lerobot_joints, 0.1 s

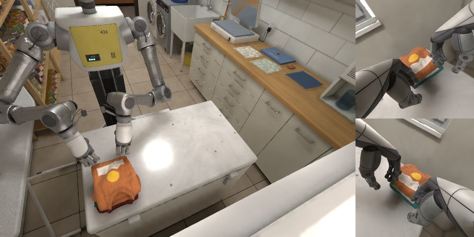R joints 37 48 -46 122 41 -77 61, 595 -153 114, -13 17 -98, 98 18 -10, 31, tips 15 27 134, 25 74 135, 6 74 135, -11 74 131. L joints 39 13 -44 109 20 -95 57, 599 -38 115, -12 -17 -98, -98 17 9, 30, tips 15 -28 134, 25 -74 135, 6 -74 135, -11 -74 132. Torso joints 785. Base. Camera 1081 -19 829, -58 33 -74, 41 91 9
{"right_j1.pos": 37.3, "right_j2.pos": 47.8, "right_j3.pos": -45.8, "right_j4.pos": 122.1, "right_j5.pos": 40.7, "right_j6.pos": -77.3, "right_j7.pos": 60.8, "right_grip.pos": 29, "right_thumb_x.pos": 14.8, "right_thumb_y.pos": 27.2, "right_thumb_z.pos": 133.7, "right_index_x.pos": 24.8, "right_index_y.pos": 73.9, "right_index_z.pos": 135.2, "right_middle_x.pos": 6.5, "right_middle_y.pos": 74.0, "right_middle_z.pos": 135.3, "right_ring_x.pos": -11.3, "right_ring_y.pos": 74.0, "right_ring_z.pos": 131.3, "left_j1.pos": 39.1, "left_j2.pos": 12.6, "left_j3.pos": -43.5, "left_j4.pos": 108.8, "left_j5.pos": 20.3, "left_j6.pos": -94.6, "left_j7.pos": 57.1, "left_grip.pos": 29, "left_thumb_x.pos": 14.8, "left_thumb_y.pos": -27.5, "left_thumb_z.pos": 133.7, "left_index_x.pos": 24.7, "left_index_y.pos": -73.7, "left_index_z.pos": 135.2, "left_middle_x.pos": 6.3, "left_middle_y.pos": -74.0, "left_middle_z.pos": 135.0, "left_ring_x.pos": -11.3, "left_ring_y.pos": -74.3, "left_ring_z.pos": 131.5, "t1.pos": 785.1, "forward.pos": 0.0, "left.pos": 0.0, "turn_left.pos": 0.0}

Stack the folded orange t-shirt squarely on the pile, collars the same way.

{"right_j1.pos": 37.8, "right_j2.pos": 48.8, "right_j3.pos": -44.9, "right_j4.pos": 124.8, "right_j5.pos": 41.8, "right_j6.pos": -79.3, "right_j7.pos": 62.1, "right_grip.pos": 30, "right_thumb_x.pos": 15.1, "right_thumb_y.pos": 27.3, "right_thumb_z.pos": 133.8, "right_index_x.pos": 24.6, "right_index_y.pos": 74.5, "right_index_z.pos": 135.1, "right_middle_x.pos": 6.6, "right_middle_y.pos": 74.6, "right_middle_z.pos": 135.4, "right_ring_x.pos": -11.2, "right_ring_y.pos": 74.1, "right_ring_z.pos": 131.3, "left_j1.pos": 39.8, "left_j2.pos": 12.4, "left_j3.pos": -43.0, "left_j4.pos": 111.3, "left_j5.pos": 20.6, "left_j6.pos": -97.7, "left_j7.pos": 57.8, "left_grip.pos": 29, "left_thumb_x.pos": 14.7, "left_thumb_y.pos": -26.9, "left_thumb_z.pos": 134.0, "left_index_x.pos": 24.8, "left_index_y.pos": -74.2, "left_index_z.pos": 135.1, "left_middle_x.pos": 6.4, "left_middle_y.pos": -74.5, "left_middle_z.pos": 135.1, "left_ring_x.pos": -11.3, "left_ring_y.pos": -74.3, "left_ring_z.pos": 131.5, "t1.pos": 785.1, "forward.pos": 0.0, "left.pos": 0.1, "turn_left.pos": 0.0}
